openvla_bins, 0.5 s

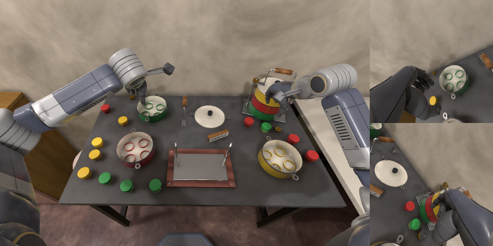R 332 -60 628, 15 59 79, -25 -75 61, 37, tips 15 10 125, 15 82 126, 6 43 74, -10 40 66, -21 39 60. L -160 -100 622, -5 58 81, 29 79 -54, 44, tips 15 -19 124, 21 -78 126, 4 -77 125, -12 -77 122, -28 -75 109. Base. Head 0 50. Camera 1416, 0 -64 -77

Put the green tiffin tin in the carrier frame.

157 158 201 137 120 74 94 128 129 128 128 128 128 128 129 128 128 128 128 128 128 128 158 135 211 147 86 90 65 128 124 128 128 134 128 128 133 128 128 133 128 128 130 128 128 128 128 128 128
